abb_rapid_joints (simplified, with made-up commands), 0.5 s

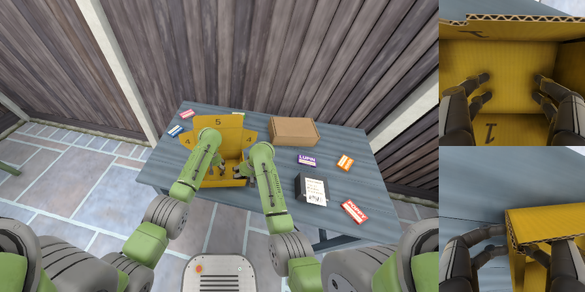R joints -6 -17 52 68 47 -116 -45, 494 -117 799, 13 16 -98, -2 99 16, 9, tips 19 -14 126, 18 11 126, -18 12 126, -18 -13 126. L joints -20 2 56 37 39 -116 -30, 528 37 800, 0 0 -100, -3 100 0, 75, tips 18 45 146, 18 -46 147, -18 -44 146, -18 46 147. Torso joints 705. Base. Head 0 52. Camera 109 -1 1544, 61 0 -79, 0 -100 0
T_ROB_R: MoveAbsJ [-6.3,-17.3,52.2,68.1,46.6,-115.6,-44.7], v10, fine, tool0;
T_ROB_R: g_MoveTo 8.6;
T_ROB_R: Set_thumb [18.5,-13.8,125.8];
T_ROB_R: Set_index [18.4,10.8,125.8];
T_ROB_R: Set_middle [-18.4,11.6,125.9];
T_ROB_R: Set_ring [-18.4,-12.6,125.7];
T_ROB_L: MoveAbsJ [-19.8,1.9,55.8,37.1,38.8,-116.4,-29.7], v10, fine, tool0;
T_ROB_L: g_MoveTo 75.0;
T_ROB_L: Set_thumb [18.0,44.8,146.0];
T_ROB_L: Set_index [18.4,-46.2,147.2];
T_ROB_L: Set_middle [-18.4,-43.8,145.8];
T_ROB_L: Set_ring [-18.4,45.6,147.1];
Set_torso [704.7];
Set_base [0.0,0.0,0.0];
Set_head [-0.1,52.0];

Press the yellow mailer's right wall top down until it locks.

T_ROB_R: MoveAbsJ [-6.2,-17.7,52.3,68.4,46.7,-115.5,-44.7], v10, fine, tool0;
T_ROB_R: g_MoveTo 0.0;
T_ROB_R: Set_thumb [18.5,-2.8,124.8];
T_ROB_R: Set_index [18.4,-2.2,120.9];
T_ROB_R: Set_middle [-18.4,-4.4,118.9];
T_ROB_R: Set_ring [-18.4,5.6,117.2];
T_ROB_L: MoveAbsJ [-18.9,-1.1,62.3,39.5,45.0,-119.4,-29.6], v100, fine, tool0;
T_ROB_L: g_MoveTo 58.0;
T_ROB_L: Set_thumb [18.1,35.3,135.5];
T_ROB_L: Set_index [18.4,-37.6,137.5];
T_ROB_L: Set_middle [-18.4,-33.1,132.2];
T_ROB_L: Set_ring [-18.4,36.6,136.0];
